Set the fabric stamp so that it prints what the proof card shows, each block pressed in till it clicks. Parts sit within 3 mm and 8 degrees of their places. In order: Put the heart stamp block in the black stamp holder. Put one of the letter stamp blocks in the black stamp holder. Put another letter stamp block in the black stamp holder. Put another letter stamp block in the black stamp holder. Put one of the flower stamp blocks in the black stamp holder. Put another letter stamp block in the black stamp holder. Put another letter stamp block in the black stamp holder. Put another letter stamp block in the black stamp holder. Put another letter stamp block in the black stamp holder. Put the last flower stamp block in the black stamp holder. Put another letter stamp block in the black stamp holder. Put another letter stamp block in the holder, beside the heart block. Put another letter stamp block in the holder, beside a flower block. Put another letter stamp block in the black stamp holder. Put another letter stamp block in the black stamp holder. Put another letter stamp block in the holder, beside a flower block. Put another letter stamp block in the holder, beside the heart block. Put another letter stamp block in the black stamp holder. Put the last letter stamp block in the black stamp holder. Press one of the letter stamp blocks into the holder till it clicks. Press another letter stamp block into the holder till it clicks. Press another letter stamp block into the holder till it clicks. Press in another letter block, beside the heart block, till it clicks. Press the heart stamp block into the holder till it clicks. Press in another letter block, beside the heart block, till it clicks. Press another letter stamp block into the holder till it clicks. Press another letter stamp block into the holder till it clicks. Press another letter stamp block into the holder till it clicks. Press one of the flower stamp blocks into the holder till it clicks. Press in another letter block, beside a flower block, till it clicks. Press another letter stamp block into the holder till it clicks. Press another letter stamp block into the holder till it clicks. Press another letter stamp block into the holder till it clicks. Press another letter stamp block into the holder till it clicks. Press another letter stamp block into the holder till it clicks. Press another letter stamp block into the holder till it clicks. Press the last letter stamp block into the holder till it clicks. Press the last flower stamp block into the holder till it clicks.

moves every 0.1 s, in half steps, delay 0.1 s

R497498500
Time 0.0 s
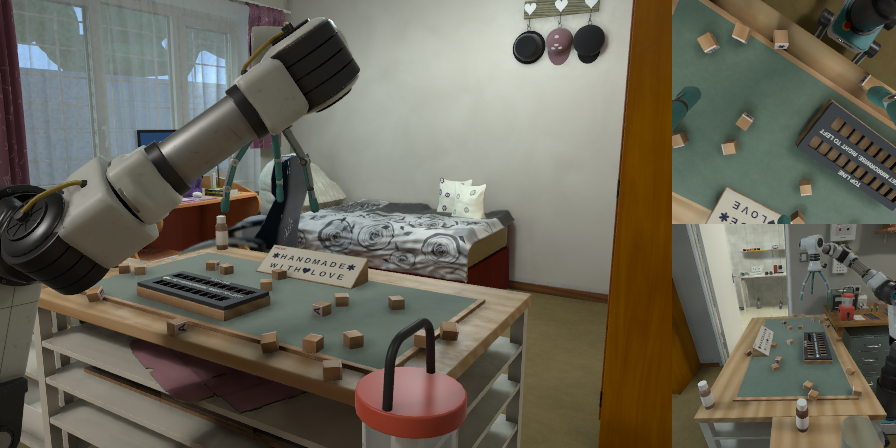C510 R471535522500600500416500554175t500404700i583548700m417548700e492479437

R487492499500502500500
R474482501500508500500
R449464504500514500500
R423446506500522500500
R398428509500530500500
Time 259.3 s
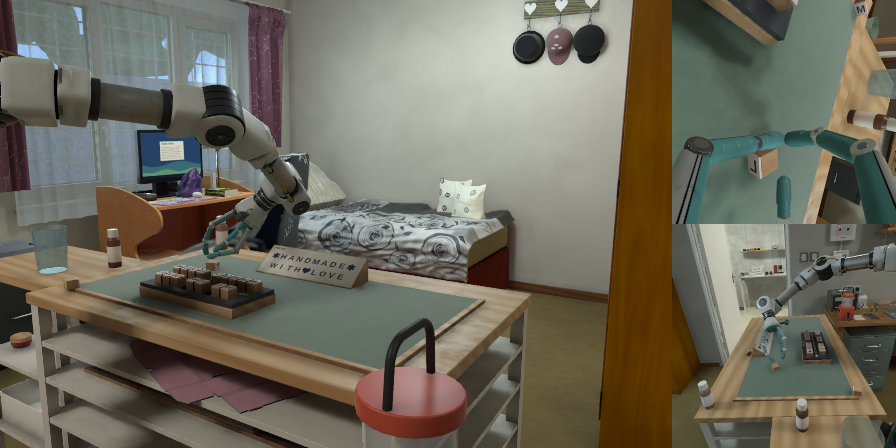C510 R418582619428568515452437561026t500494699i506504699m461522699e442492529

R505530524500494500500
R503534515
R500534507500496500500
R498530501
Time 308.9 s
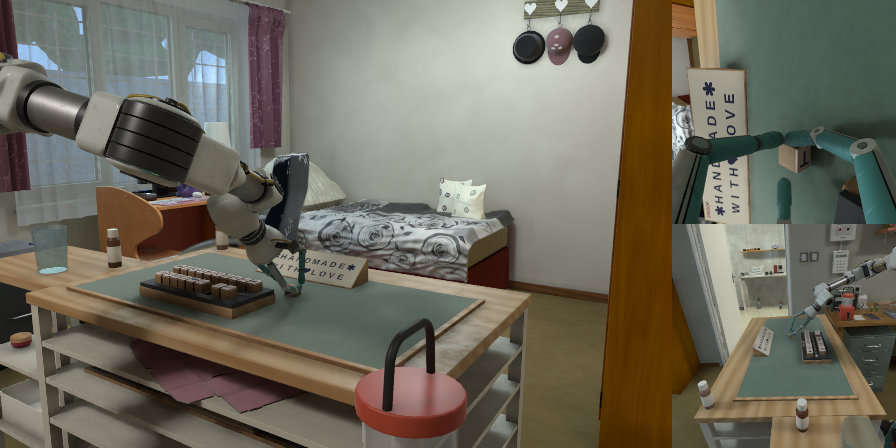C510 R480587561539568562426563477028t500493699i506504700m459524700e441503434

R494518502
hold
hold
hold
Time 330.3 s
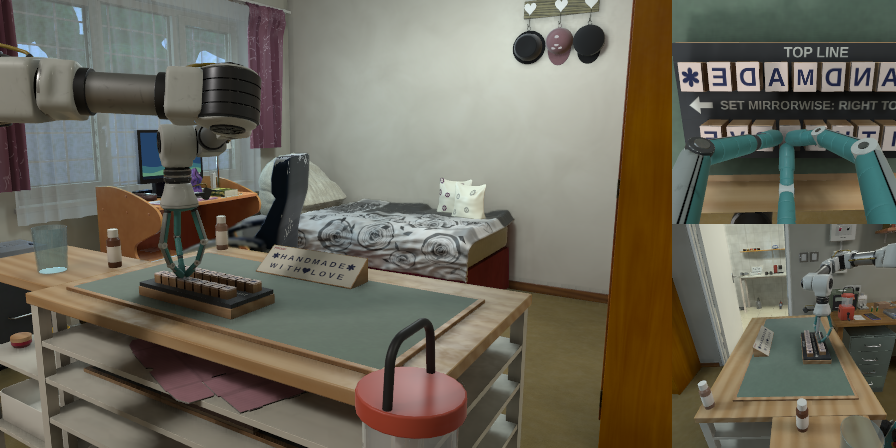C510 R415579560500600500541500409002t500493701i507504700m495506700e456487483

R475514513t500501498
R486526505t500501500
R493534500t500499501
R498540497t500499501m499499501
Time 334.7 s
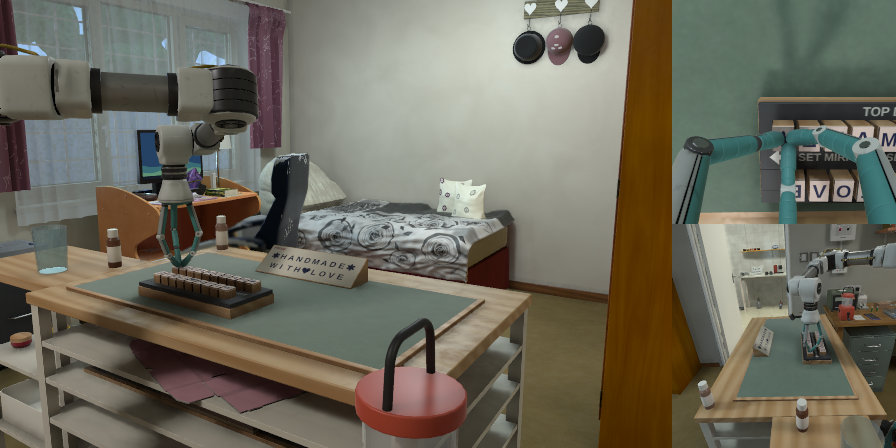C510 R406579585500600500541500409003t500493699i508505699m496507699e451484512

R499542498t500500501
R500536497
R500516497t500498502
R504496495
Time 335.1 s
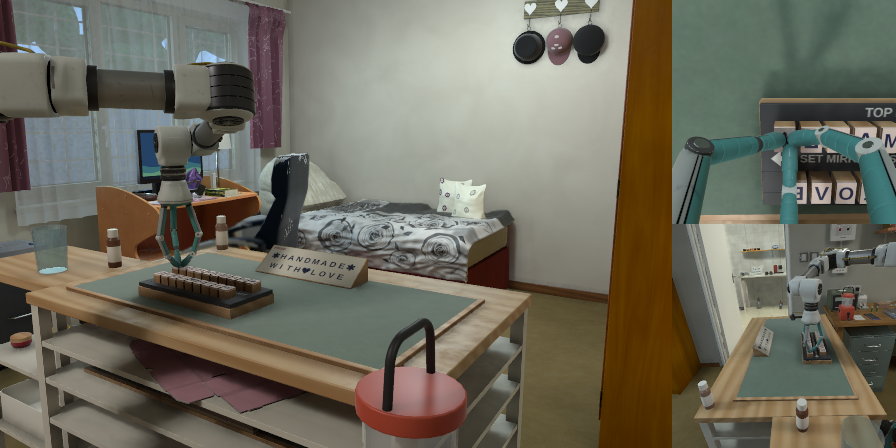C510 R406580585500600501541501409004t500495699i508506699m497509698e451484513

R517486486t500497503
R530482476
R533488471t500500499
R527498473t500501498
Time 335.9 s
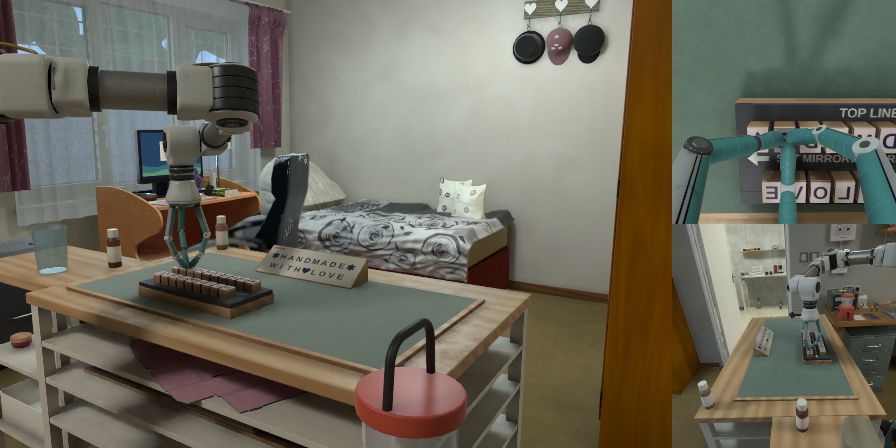C510 R412580581500600501541501409003t500493699i508504699m497507699e453484506

Rt500501501
R501536494
R501516494t500500502
R504496492
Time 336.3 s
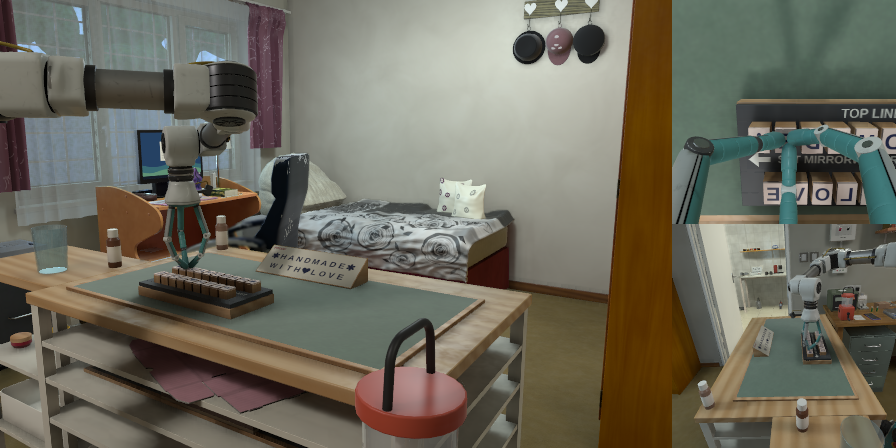C510 R411580582500600502541502409003t500495699i509505699m497508699e453484506

R517486483
R529482475t500499499
R527482476t500500498
R514486482t500500499
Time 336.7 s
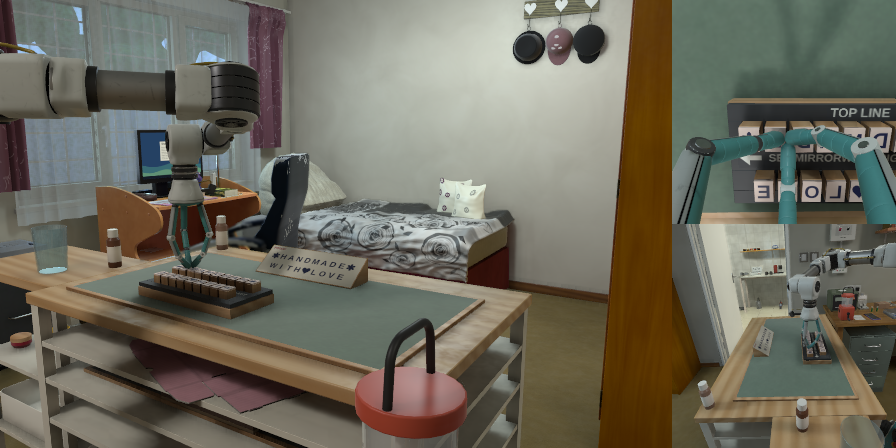C510 R415579580500600500541500409002t500493700i507503699m496506700e454484503

R503492490
hold
hold
hold
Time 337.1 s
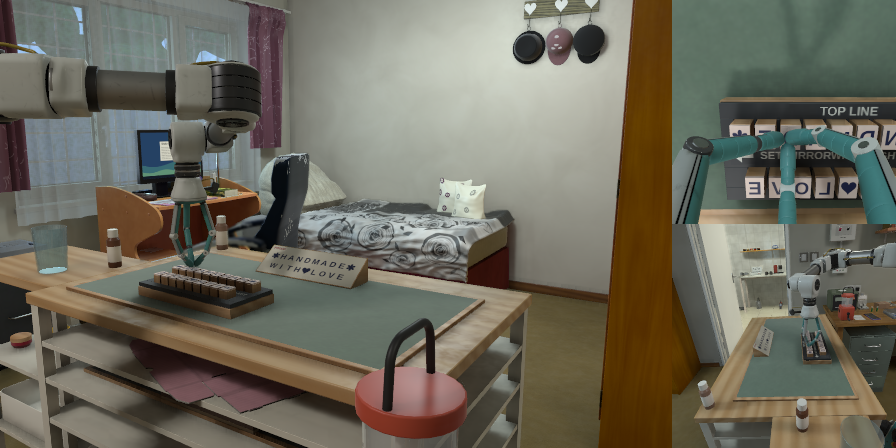C510 R416578578500600500541500409002t500494699i508504700m496507700e454484501

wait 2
R501504494
R506510491
R506522491
R504530495
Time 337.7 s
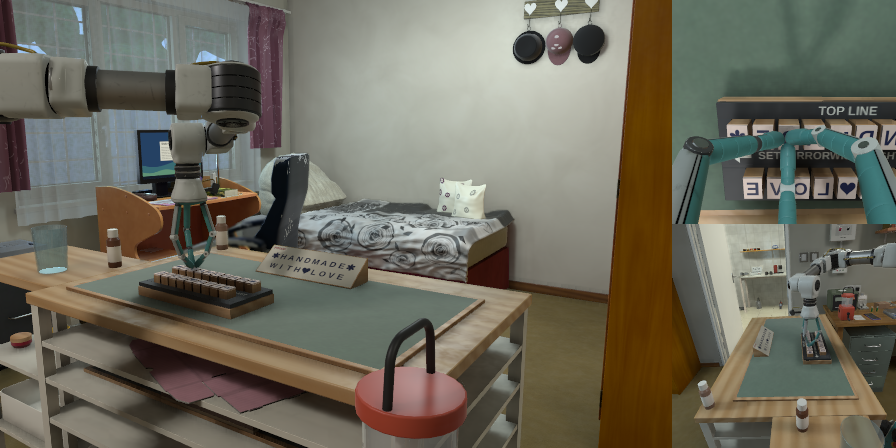C510 R416579578500600500541500409002t500494699i508504700m496507700e454484500

R500534497
R500540497
R500540497t500500501
R500534497t500499502
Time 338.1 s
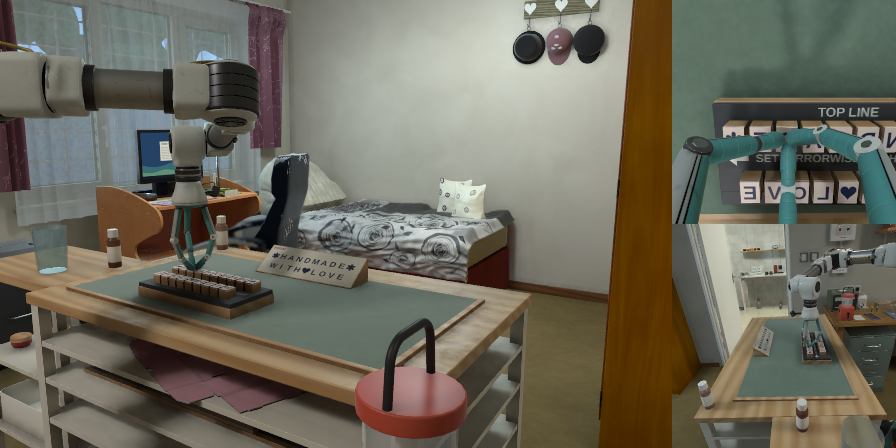C510 R416580578500600501541501409002t500494699i508505698m496507698e454484501

R502514496
R504494495
R517486486t500497502
R530482476t500499500
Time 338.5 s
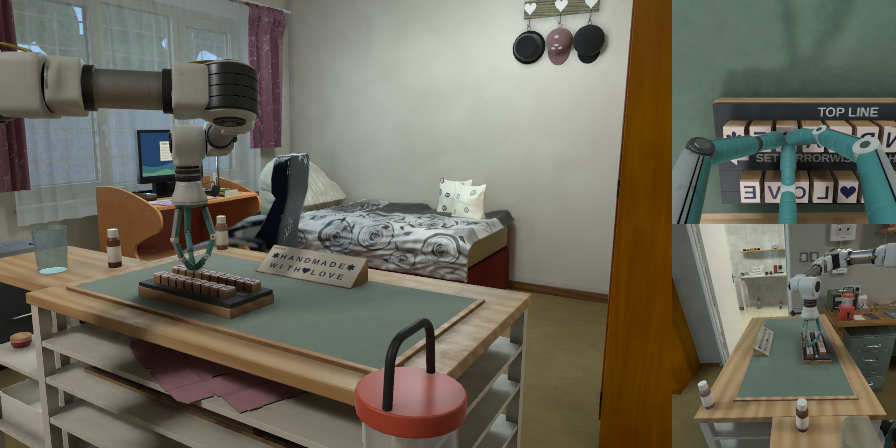C510 R417580578500600501541501409002t500494700i508504700m496507700e455484500

R533488471t500500499
R526498474
R514514482
R506526491
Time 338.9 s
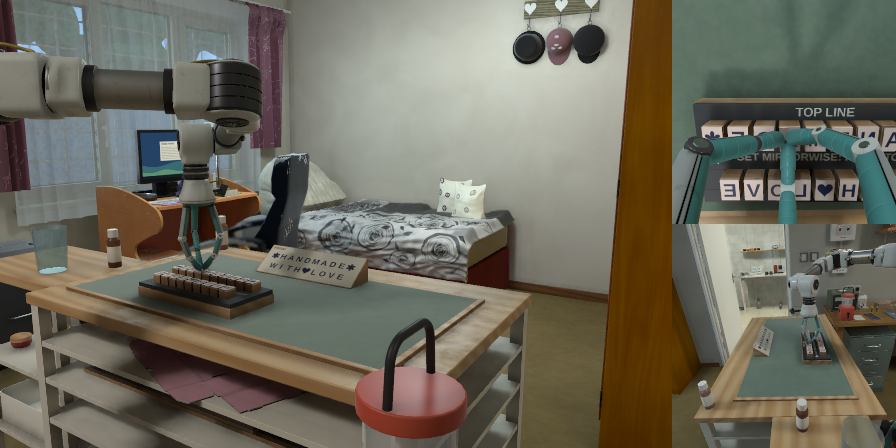C510 R422579574500600500541500409003t500493699i508504700m496507700e456484495

R501532494
R499540496
R499540496
R499536496t500500501
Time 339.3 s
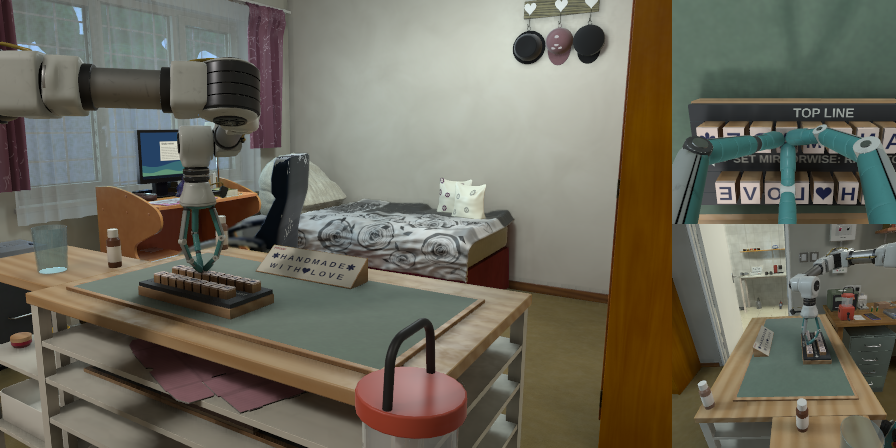C510 R422580574500600501541501409003t500494699i508504699m496507698e455483494

R501516494t500500502
R503494493t500502502
R516486484
R529484475
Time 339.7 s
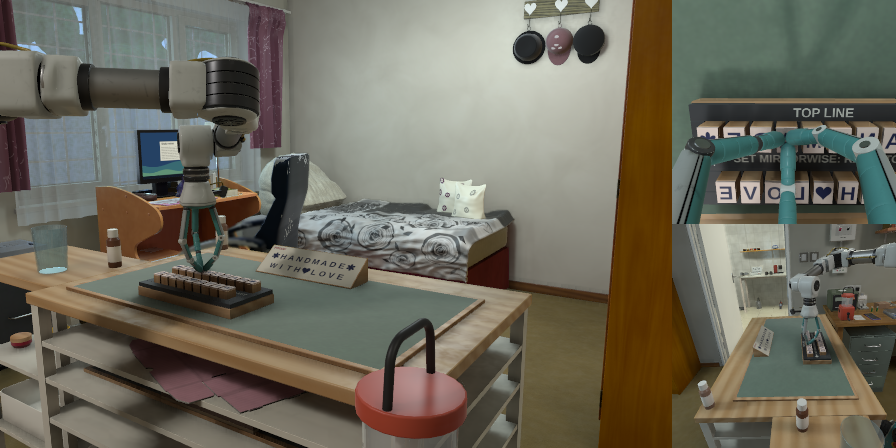C510 R422579574500600501541501409003t500494700i508504700m496507700e456484494

R533488471
R526498474
R514514482
R506526491
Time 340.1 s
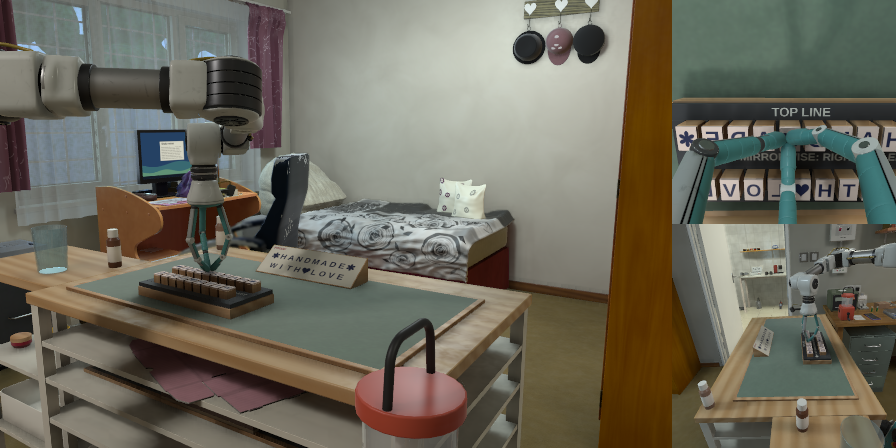C510 R428579570500600500541500409002t500495701i508505700m496507700e456483489

R501532494
R501540494
R501542494
R503536493
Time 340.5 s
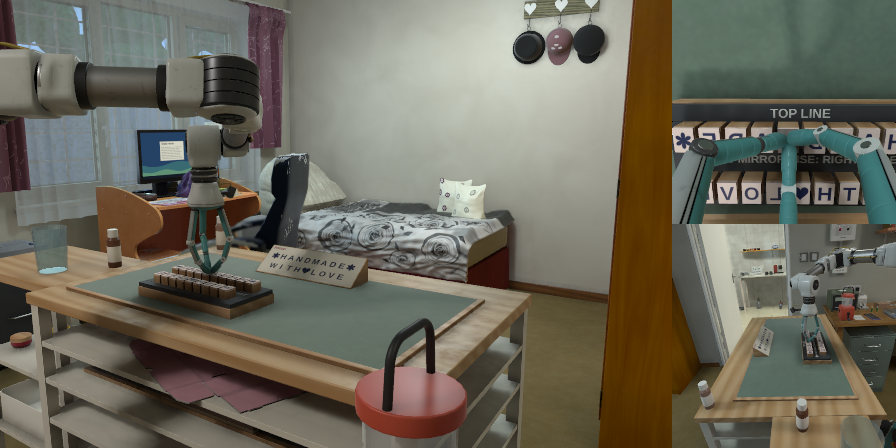C510 R428580570500600502541502409002t500497699i508506699m496508699e456483489

R503516493m500499501
R504496492e499506488
R517486483e499508474
R530484473
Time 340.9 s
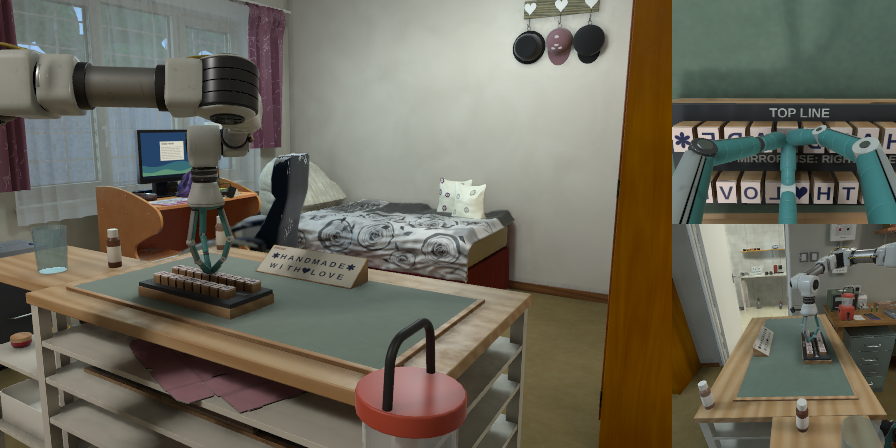C510 R428579570500600501542501409002t500495700i508505700m496507700e456483488

R533488471
R526498474
R513514483
R504526492
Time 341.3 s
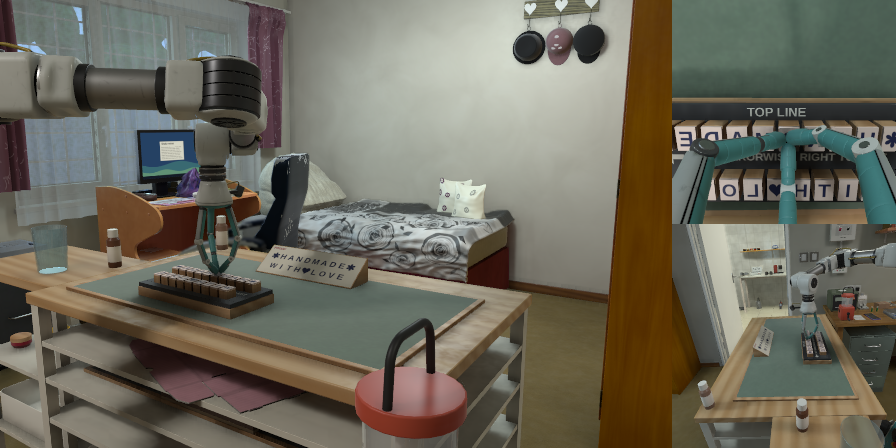C510 R433579566500600500541500409002t500496701i508505700m496507700e456484483

R499534496
R501540494
R501540494
R501536494
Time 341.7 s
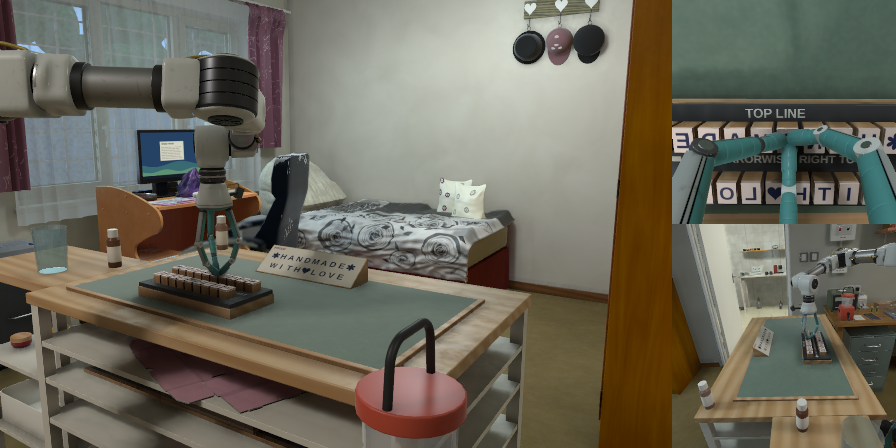C510 R433580566500600502541501409002t500497700i508505699m496508699e456484483

R501516494
R504496492
R517486483
R529484475
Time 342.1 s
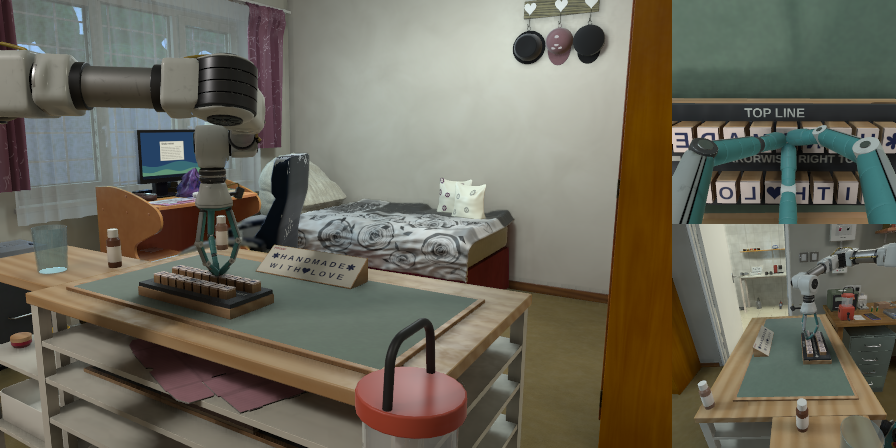C510 R433580566500600501542501409002t500496700i508505700m496507700e456484482

R532488472
R524498475
R513514483
R506526491
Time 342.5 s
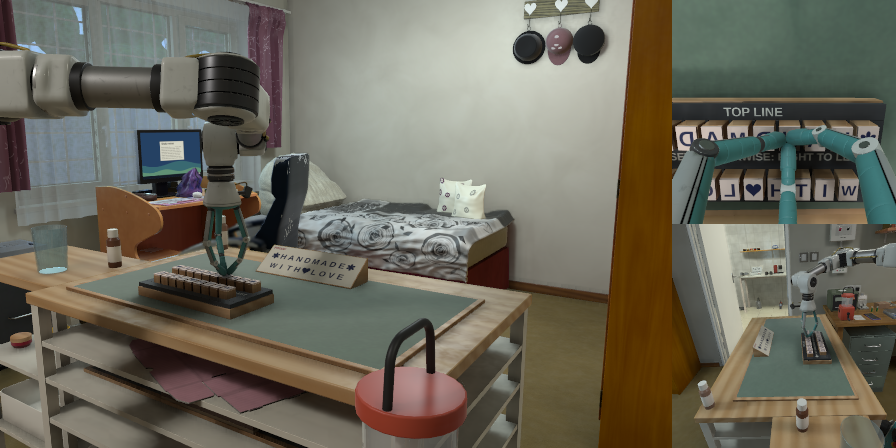C510 R439579562500600500541500409002t500496701i508505700m496507700e456483478

R501532494
R501542494
Re499508508
R503536493
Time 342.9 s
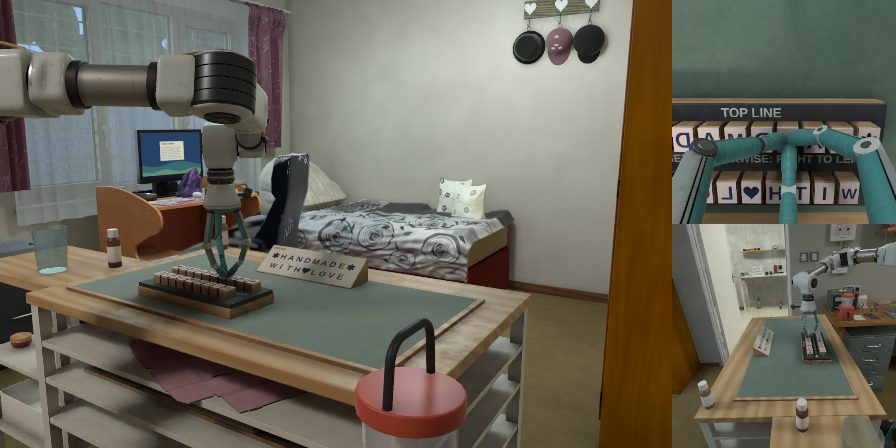C510 R439580562500600502541501409002t500497699i508506699m496508699e456483477

R504516495
R505496494
R518486484
R529484475
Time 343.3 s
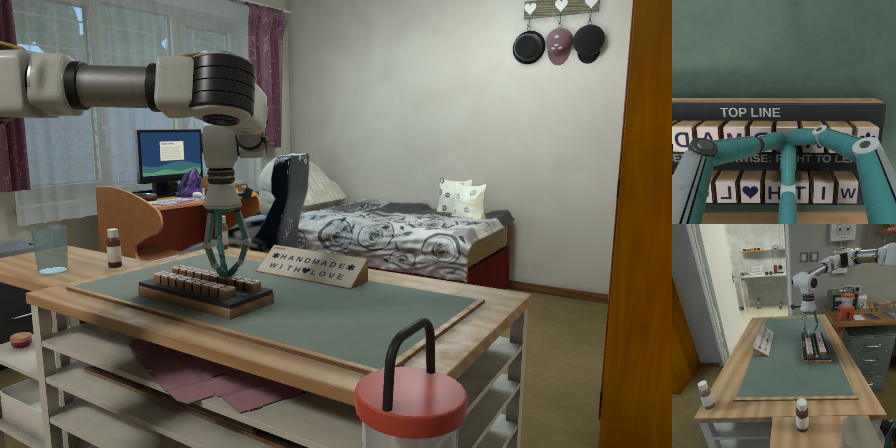C510 R439580562500600501542501409002t500495700i508505700m496507700e456484477

R533488471
R524498475
R514514485
R504526492
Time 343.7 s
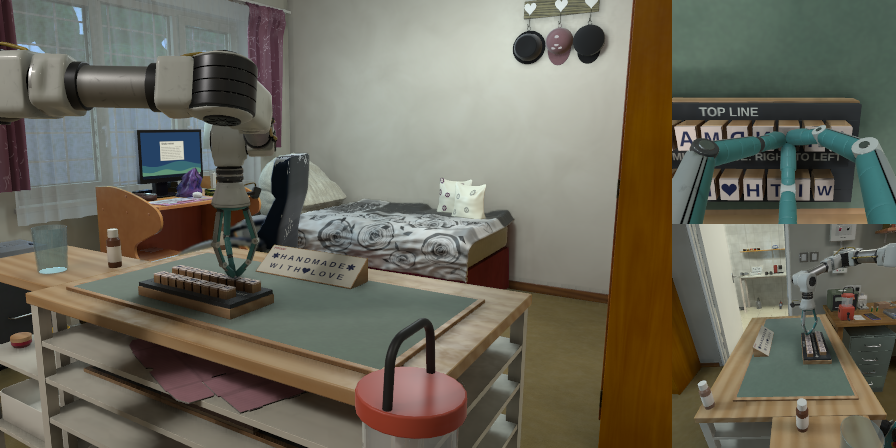C510 R444579558500600501541501409002t500496701i508505700m496507700e456483472

R499532496
R501540494
R501540494
R501536494
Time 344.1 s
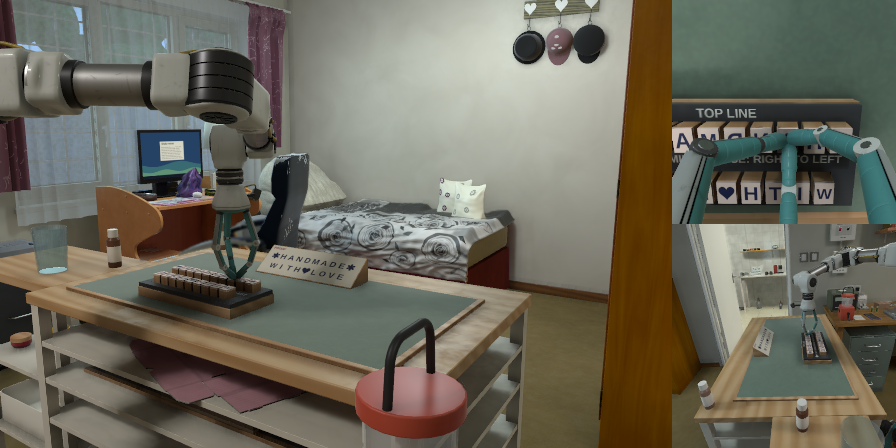C510 R444580558500600502541501409002t500497699i508506699m496508699e456483472

R501516494e500506500
R504496492e499510491
R516488484
R527482476
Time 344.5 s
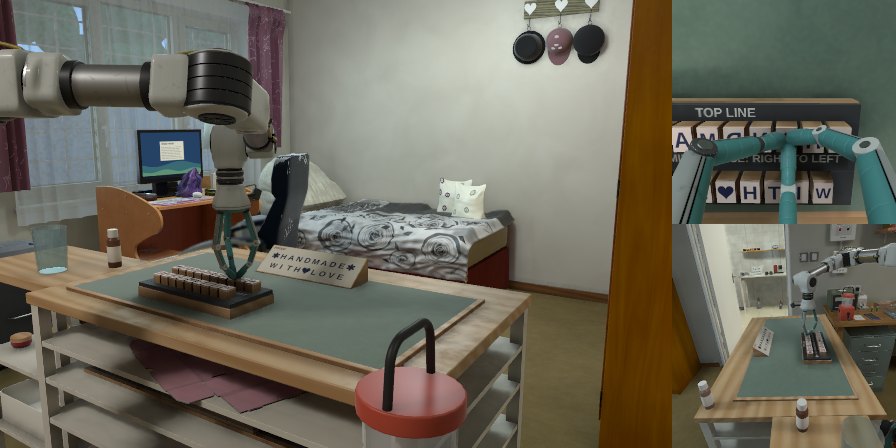C510 R445579558500600501541501409002t500495700i508505700m496507700e456483472

R525482477
hold
hold
hold
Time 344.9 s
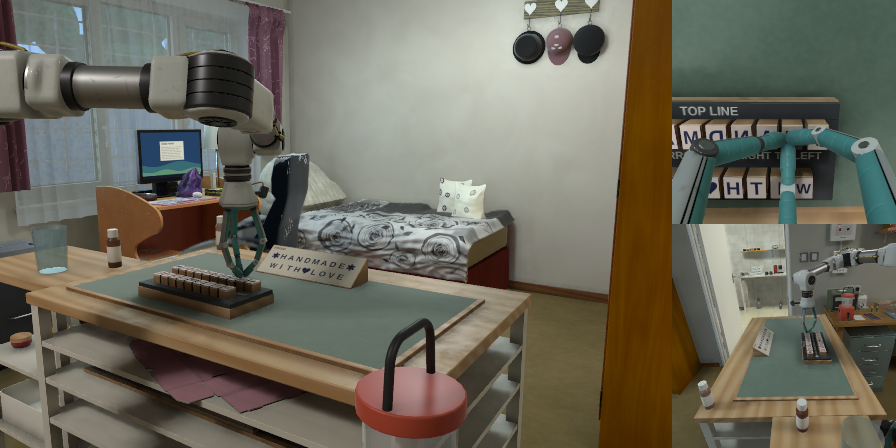C510 R449578555500600500541500409002t500495701i508504700m496507700e456484468

hold
hold
R503504493
R507510490
R509522489
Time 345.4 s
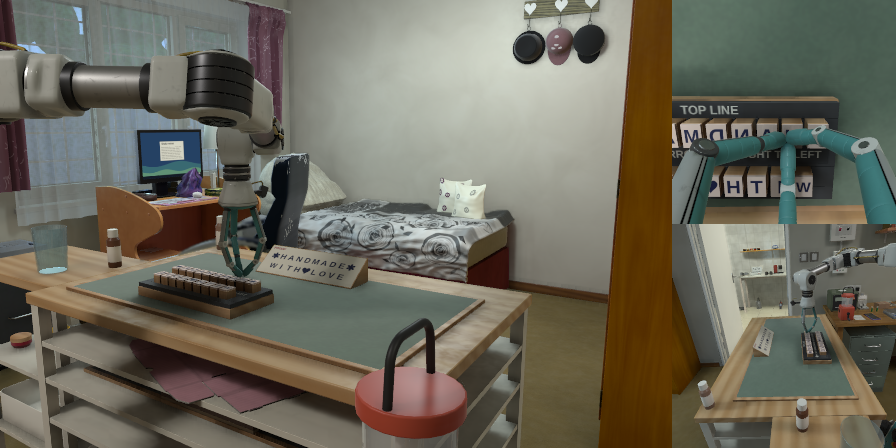C510 R449578555500600500541500409002t500495701i508504700m496507700e455483468

R505530494
R502534496
R502542496
hold
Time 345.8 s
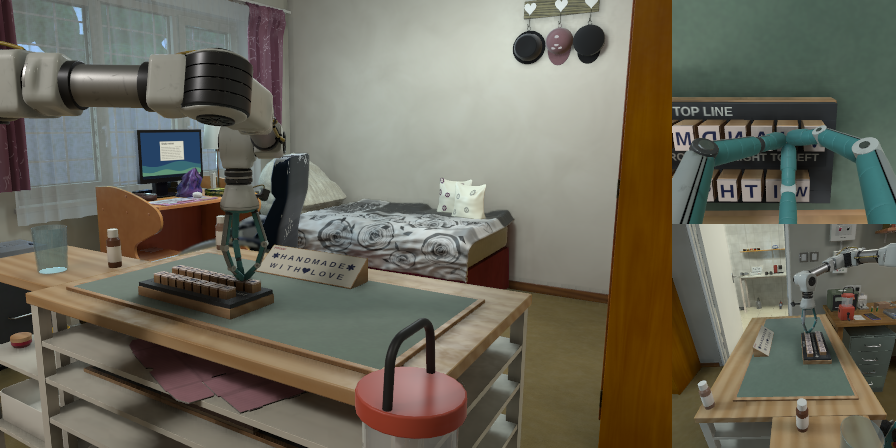C510 R449579554500600501541501409001t500496700i508505699m496508699e455483467

R504536495
R504516495
R507496493
R518486484
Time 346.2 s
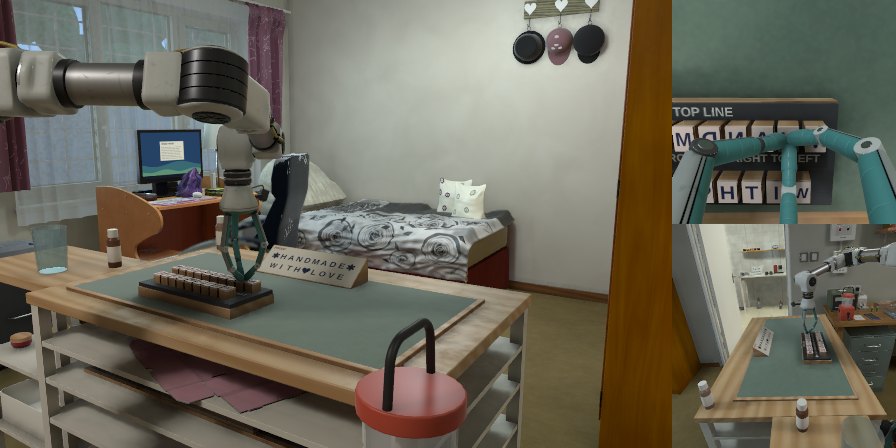C510 R449580554500600502541501409002t500497699i508505699m496508699e455483468

R531484475e493506470
R533488474e495504469
R525498477
R514514482
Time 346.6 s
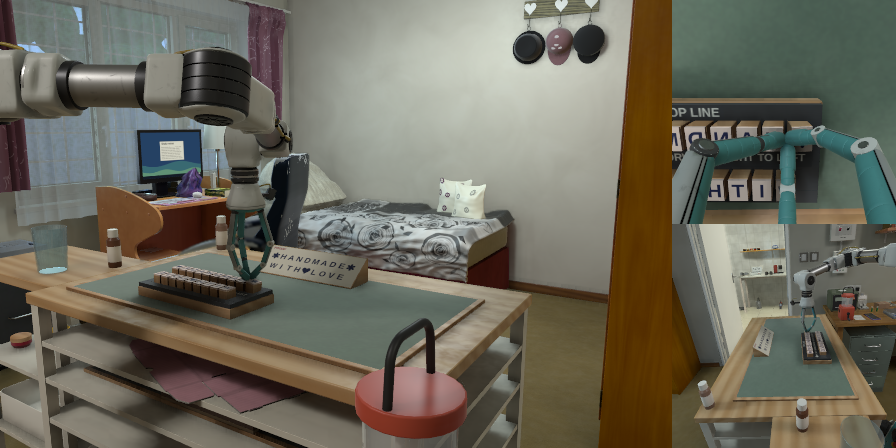C510 R454578551500600501541501409001t500495701i508504700m494505700e455483464

R507528490m503504500
R504536492
R504540492
R504542492m504504500
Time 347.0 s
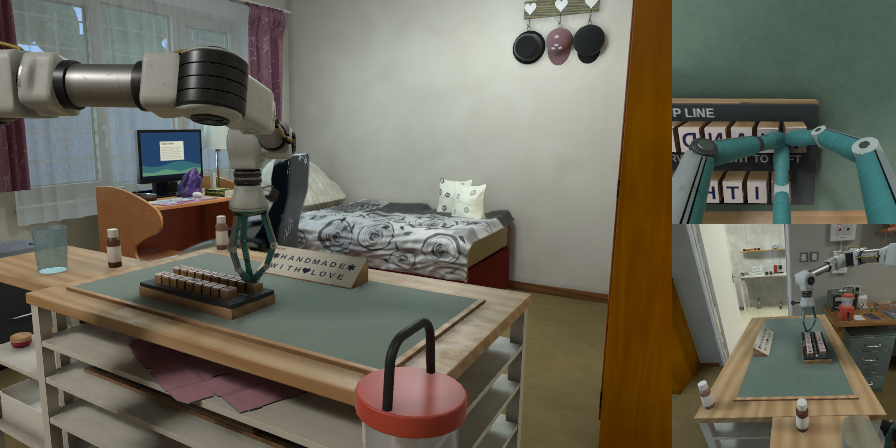C510 R455580550500600501541501409001t500496700i507504699m492502700e455483463

R504536492m502502500
R504518492
R504496492
R504488492e498504497
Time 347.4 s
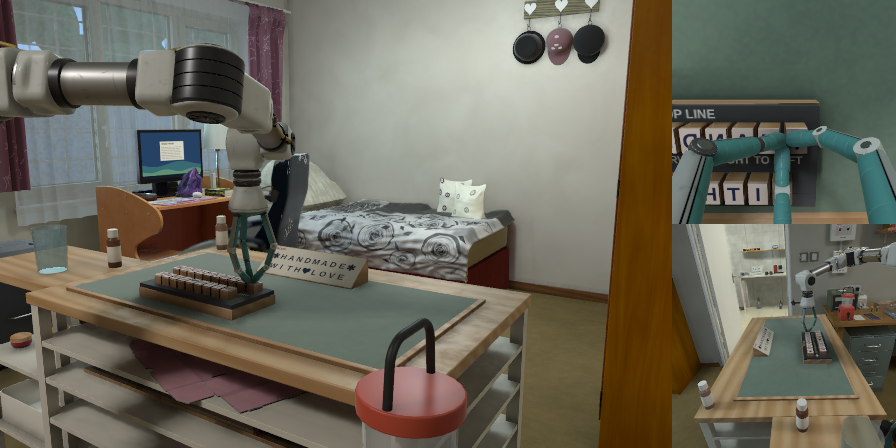C510 R455580550500600502541502409001t500496700i507505698m492503699e455483463

R502482496
hold
hold
hold
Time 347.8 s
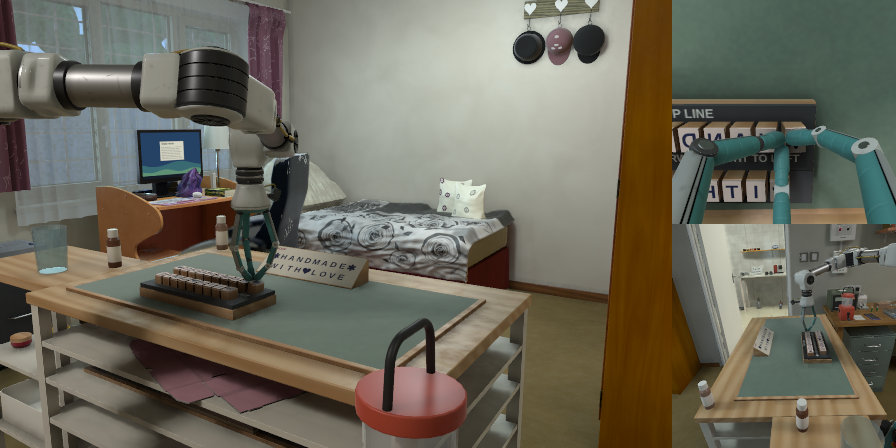C510 R456578550500600501541501409002t500495701i507504700m492502700e455483462

R494494499
hold
hold
R497482500
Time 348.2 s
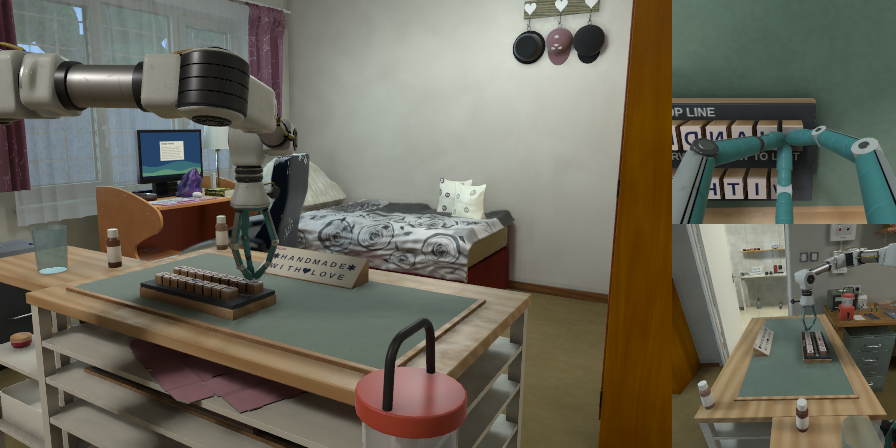C510 R456578549500600500541500409002t500495701i507505700m493505700e454483462

R497466500498500501500
R495444503493500505500
R490428510487500509500
R481416526477500516500
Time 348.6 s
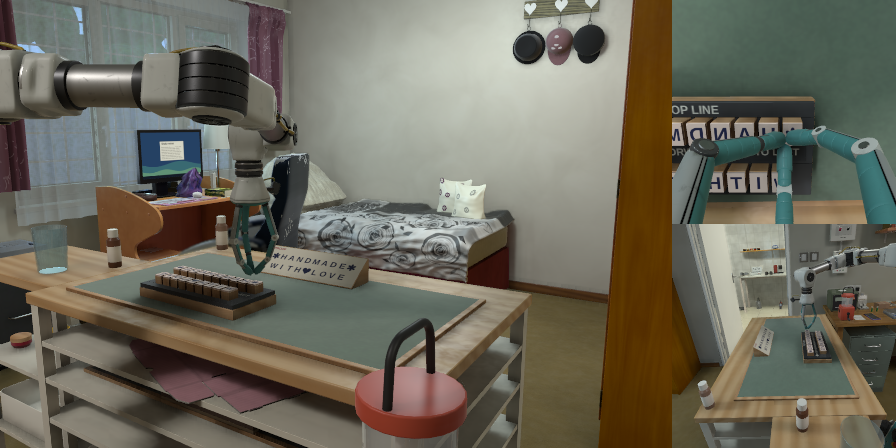C510 R456574549500600500541500409002t500495701i507505700m493505700e454483462

R473414541467500523500
R460420558461498528500
R451432569456498531500
R441448579456500531500
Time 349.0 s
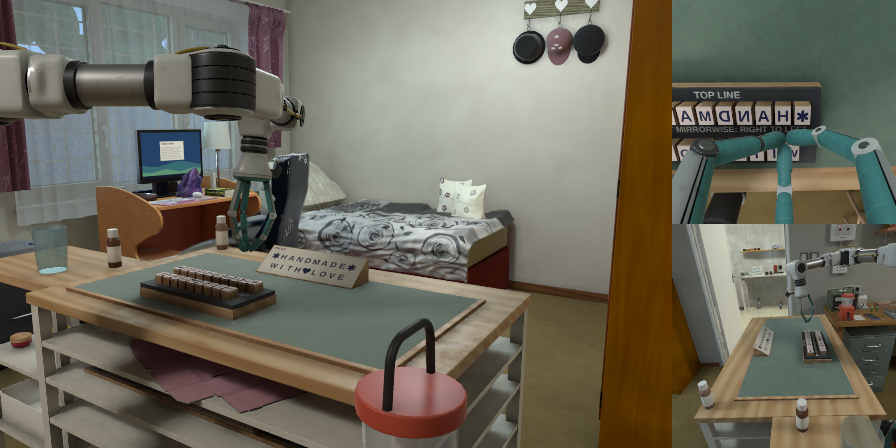C510 R452561553489598485542491410002t500495701i507505700m493505700e456482475

R436464583458500530500
R435480581463500527500
R439492573469500522500
R450500558477500516500
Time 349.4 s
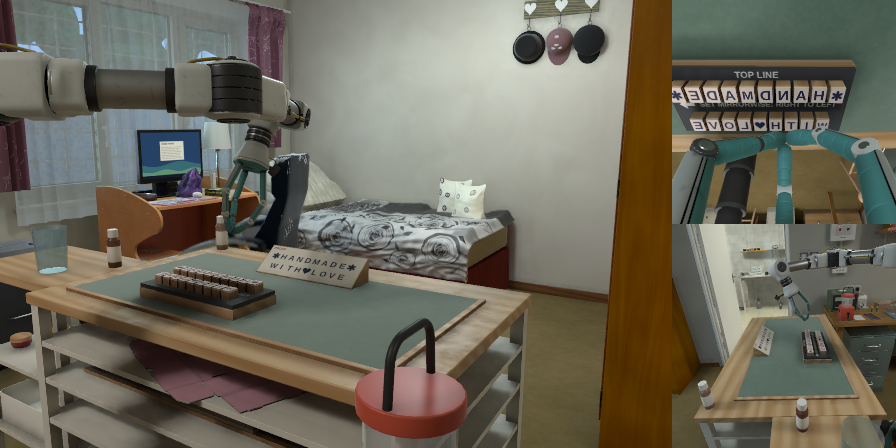C510 R442554565474589464545478413002t500495701i507505700m493505700e454483501

R460504541485500510500
R475504523
hold
hold
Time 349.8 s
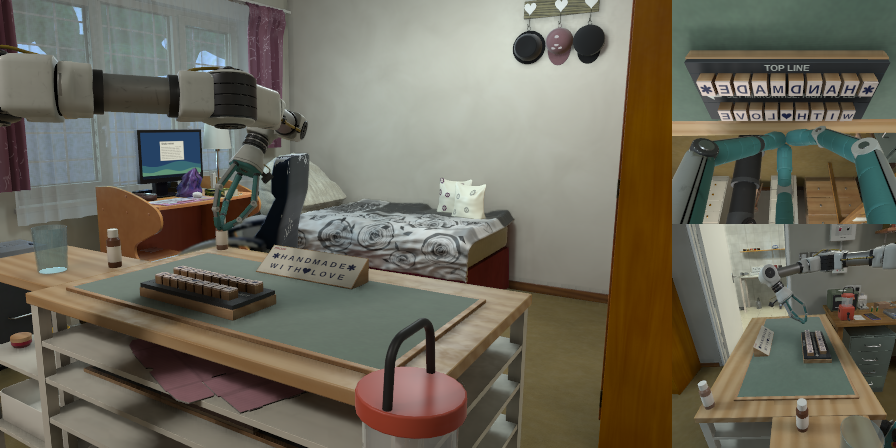C510 R435554572467583454547472416002t500495701i507505700m493505700e450485516

hold
hold
R505502489505500497500
R511508477510500493500
R525516460520500486500
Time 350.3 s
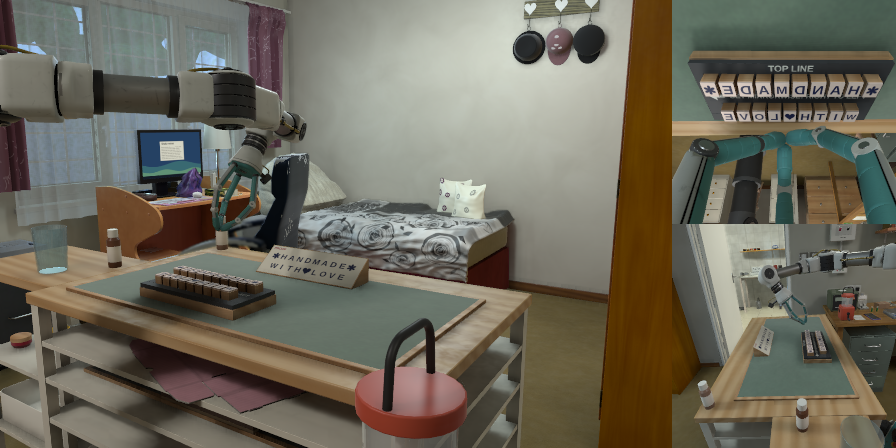C510 R435555573467583454547472416002t500495701i507505700m493505700e450485516

R535524443528500480500
R548534426536500472500
R556542413543500467500
R560548405549500465500
